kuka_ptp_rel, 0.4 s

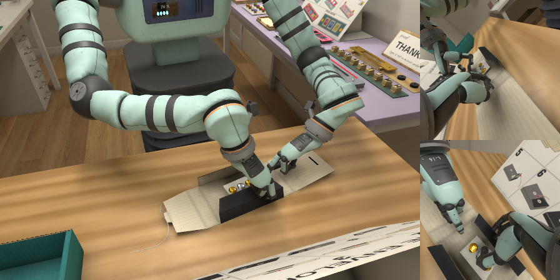R joints 58 15 -46 75 74 -91 66, 511 39 815, -39 12 -91, 88 35 -33, 24, tips 13 14 90, 13 64 92, 5 36 63. L joints 33 29 -21 89 95 -93 -25, 482 139 786, 0 -3 -100, -17 99 -3, 0, tips 28 -65 79, 24 -92 102, 5 -34 54. Torso joints 238. Base. Camera 889 -181 1290, -74 24 -63, 32 95 -2

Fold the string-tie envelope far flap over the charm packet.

R: PTP_REL {A1 -1.26, A2 4.66, A3 1.75, A4 6.49, A5 3.77, A6 0.37, A7 -12.29}
R: GRIP(17.0)
R: SET_thumb({thumb_x -0.4, thumb_y -3.7, thumb_z 0.6})
R: SET_index({index_x 0.2, index_y -2.7, index_z 0.2})
R: SET_middle({middle_x 0.0, middle_y 0.9, middle_z 0.5})
L: PTP_REL {A1 -2.17, A2 5.11, A3 3.25, A4 6.22, A5 6.16, A6 -1.11, A7 2.17}
L: SET_index({index_x 1.1, index_y -8.0, index_z -3.1})
